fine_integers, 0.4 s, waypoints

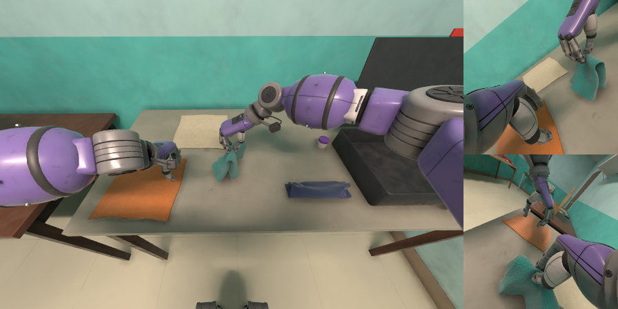R 539 6 118, 0 8 -100, 0 100 8, 3, tips 18 33 125, 23 51 126, 7 51 127, -13 47 121. L 448 181 123, 1 0 -100, -100 0 -1, 50, tips 15 -15 124, 21 -79 125, 4 -79 125, -13 -80 122. Base. Head 0 49. Camera 162 0 518, 66 0 -75, 0 -100 0
53936,568,11753,-47,31359,1320,314,1806,3331,12476,2273,5147,12604,659,5143,12721,-1285,4727,12137,44811,18087,12255,-22174,22155,-107,4967,1495,-1462,12422,2097,-7918,12527,405,-7940,12541,-1258,-7959,12202,0,0,0,12,8518

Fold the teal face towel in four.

53895,-3934,10548,-18,31359,2264,98,1833,6390,11186,1856,3120,11693,521,3994,12084,-1262,4662,12190,44816,18057,12370,-22167,22148,-109,4973,1502,-1442,12422,2094,-7934,12528,413,-7895,12536,-1255,-7975,12205,-8,-15,0,17,8514
